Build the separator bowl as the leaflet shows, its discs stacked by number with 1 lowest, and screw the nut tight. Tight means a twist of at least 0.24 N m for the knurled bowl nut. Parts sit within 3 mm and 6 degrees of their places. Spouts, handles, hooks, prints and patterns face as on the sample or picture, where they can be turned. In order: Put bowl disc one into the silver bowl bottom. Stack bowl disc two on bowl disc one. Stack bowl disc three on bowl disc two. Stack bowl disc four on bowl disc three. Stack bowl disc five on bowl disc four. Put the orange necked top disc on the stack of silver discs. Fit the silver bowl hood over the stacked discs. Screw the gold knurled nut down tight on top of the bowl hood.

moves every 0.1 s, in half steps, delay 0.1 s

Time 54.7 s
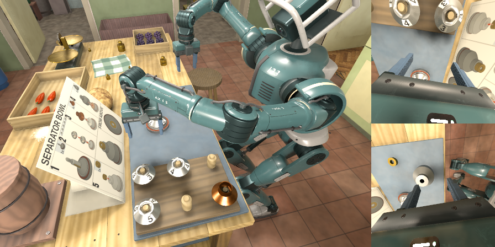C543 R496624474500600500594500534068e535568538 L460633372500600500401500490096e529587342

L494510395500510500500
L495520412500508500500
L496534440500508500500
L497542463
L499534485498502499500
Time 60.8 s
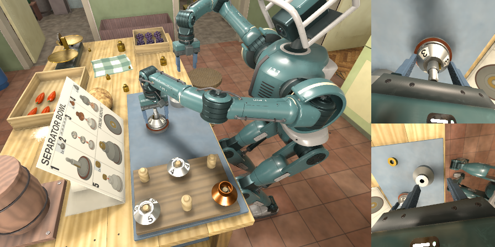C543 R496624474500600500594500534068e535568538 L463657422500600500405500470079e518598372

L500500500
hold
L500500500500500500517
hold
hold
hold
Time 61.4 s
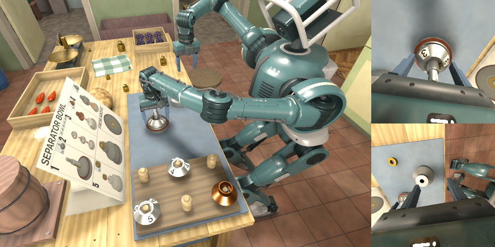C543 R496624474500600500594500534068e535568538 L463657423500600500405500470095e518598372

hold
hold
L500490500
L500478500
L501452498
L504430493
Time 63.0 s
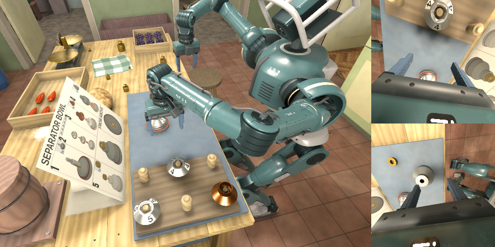C543 R496624474500600500594500534068e535568538 L481633376499600500405499470096e538586328

L537514405e557516434
L533530418e551520447
L522542444
L512544470
L504534489
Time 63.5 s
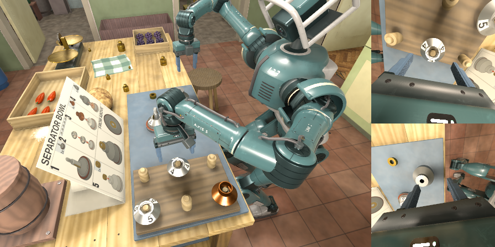C543 R496624474500600500594500534068e535569538 L488641358499600500405500470096e550591316

L501520496
hold
hold
hold
L500506500
L502516501
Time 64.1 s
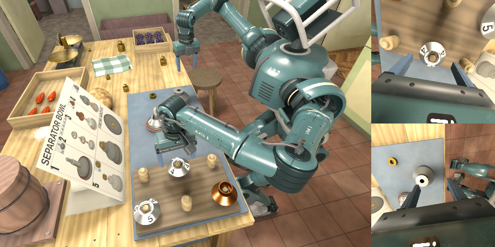C543 R496624474500600500594500534068e535568538 L488644358500600500405500470096e550592315

L502530501
L501538503
L501536503
L502528501500500500492
L500520500
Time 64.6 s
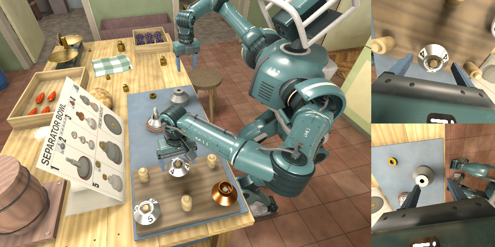C543 R496624474500600500594500534068e535568538 L489652358500600500405500470093e550595315

L498510499
hold
L500500500
L500500500500500500487
hold
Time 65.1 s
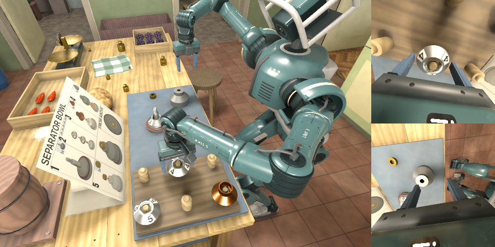C543 R496624474500600500594500534068e535568538 L489653358500600500405500470080e550596315

hold
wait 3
L500492500
L500478500
L498452506500502500500
L495430515500506500500e491466514
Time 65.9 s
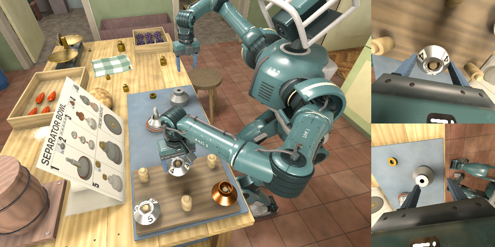C543 R496624474500600500594500534068e535569538 L489650358500600500405500470079e550594315

L484430543500508500500
L473446571500510500500
L460470598500510500500
L454488615500510500500
L452498621500510500500e432488594
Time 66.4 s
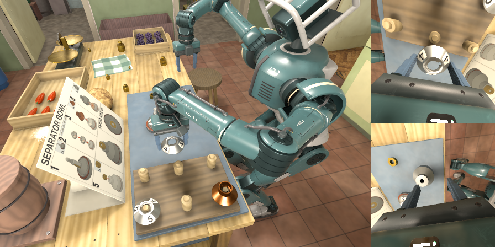C543 R496624474500600500594500534068e535568538 L482637375500600500402500478079e537588330

L450500621499512502500e437488604
L450498621499512502500e443494612
L452500621500510500500e452502617
L455500614502510501500e462506618
L458500604501510503500e473508615
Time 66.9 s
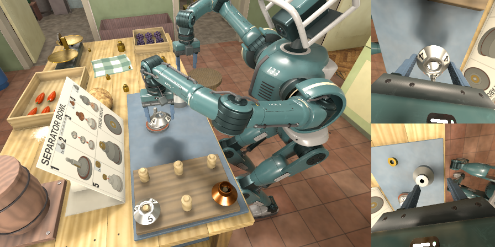C543 R496624474500600500594500534068e535568538 L469637408501600500401501488079e522587360

L468500578501508503500
L480500550499506502500
L489502522
L495506509500502500500
hold
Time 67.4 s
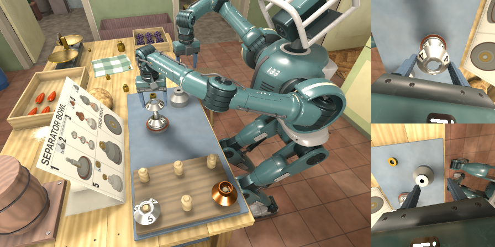C543 R496624474500600500594500534068e535568538 L463637423500600500400500493079e520589375

L498502499
hold
hold
hold
L501512496
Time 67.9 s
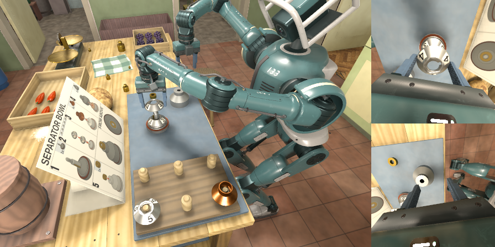C543 R496624474500600500594500534068e535569538 L462638423500600500400500494079e520589375

L504526495
L502542494
L499552497
L500552500
L500544500
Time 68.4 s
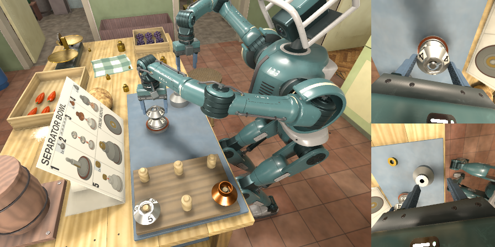C543 R496624474500600500594500534068e535569538 L463649422500600500400500494079e519594373

L501536498
L500532500e501506496
L500524500e501502498
L500512500e501506496
L500506500e501504498
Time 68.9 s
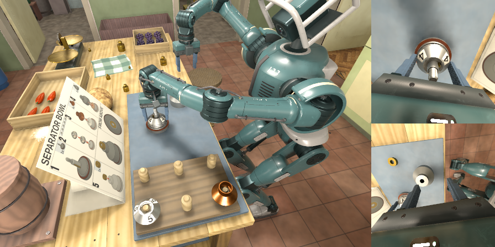C543 R496624474500600500594500534068e535568538 L463656422500600500400500494079e519597372

Le500504500
hold
hold
L500500500500500500517
hold
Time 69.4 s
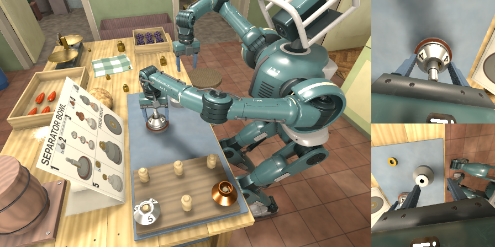C543 R496624474500600500594500534068e535568538 L463656422500600500400500494079e518598372

hold
hold
hold
hold
L500492500
L500478500
